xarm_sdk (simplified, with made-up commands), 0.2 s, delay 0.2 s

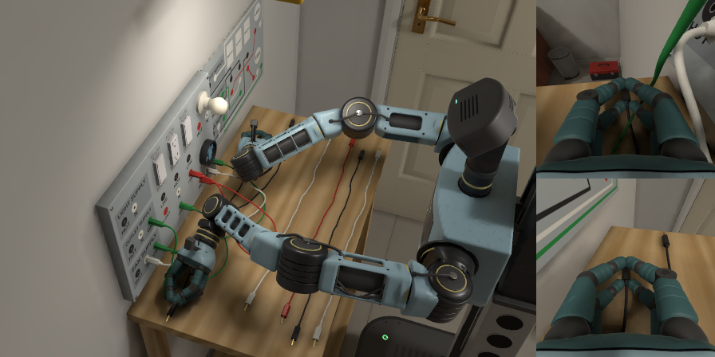R 626 -235 28, 20 -89 -40, -98 -22 0, 0, tips 19 -6 132, 19 6 132, -19 10 132, -19 -9 132. L 612 328 28, 13 90 -41, 99 -14 1, 0, tips 19 6 132, 19 -6 133, -19 -6 132, -19 12 133. Base. Camera 174 963 1169, 23 -66 -71, -94 -33 0
right.set_servo_cartesian([626.1, -234.8, 27.7, -179.3, -66.2, -78.1])
right.set_gripper_position(0)
right.move_thumb(18.6, -5.7, 131.5)
right.move_index(18.6, 6.4, 131.7)
right.move_middle(-18.6, 10.3, 132.1)
right.move_ring(-18.6, -9.3, 132.3)
left.set_servo_cartesian([612.4, 328.0, 27.8, 178.6, -66.0, 83.2])
left.set_gripper_position(0)
left.move_thumb(18.6, 5.7, 132.5)
left.move_index(18.6, -6.3, 133.0)
left.move_middle(-18.6, -5.9, 131.9)
left.move_ring(-18.6, 12.2, 132.8)
base.move(0.0, 0.0, 0.0)

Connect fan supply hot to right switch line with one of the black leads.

right.set_servo_cartesian([628.2, -233.7, 38.4, -179.9, -65.7, -77.5])
right.move_thumb(18.6, -1.0, 129.9)
right.move_index(18.6, -0.8, 129.2)
right.move_middle(-18.6, -0.4, 127.9)
right.move_ring(-18.6, 0.6, 128.2)
left.set_servo_cartesian([614.5, 327.3, 41.0, 179.8, -65.9, 82.0])
left.move_thumb(18.6, -3.2, 128.8)
left.move_index(18.6, 6.4, 127.5)
left.move_middle(-18.6, 3.8, 128.3)
left.move_ring(-18.6, -0.6, 128.2)
